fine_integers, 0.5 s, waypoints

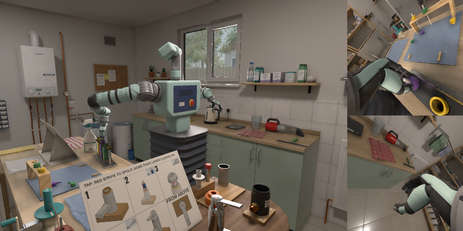R 30 -563 289, 0 0 -100, -72 -69 0, 40, tips 12 13 104, 18 66 105, 3 66 105. L 371 353 161, 0 0 -100, 85 -53 0, 16, tips 11 -25 104, 18 -55 106, 4 -52 104. Base. Camera -973 1001 571, 69 -70 -17, -71 -70 -1
2969,-56303,28948,28906,-12272,-34,4031,1237,1273,10420,1794,6562,10535,325,6567,10522,37141,35320,16116,27466,15206,66,1580,1068,-2515,10443,1777,-5472,10609,361,-5238,10439,0,0,0

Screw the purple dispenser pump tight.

3149,-56156,29028,28892,-12269,-35,4049,1221,1286,10420,1800,6570,10534,327,6559,10516,37100,35371,16571,25266,18634,48,1792,1268,-2515,10443,1755,-5327,10527,350,-5817,10724,-10,-14,0
